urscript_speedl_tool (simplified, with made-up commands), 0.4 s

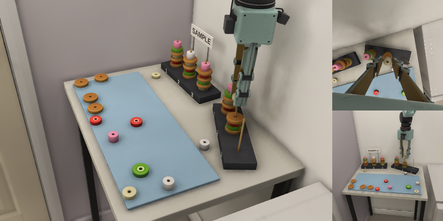R 203 508 793, 0 100 0, 0 0 -100, 40. Camera 659, 1 58 81, 100 -2 0

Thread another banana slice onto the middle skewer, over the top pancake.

speedl(in_tool([0.000, 0.000, -0.056, 0.00, 0.00, 0.00]), a=5)
rq_move(235)
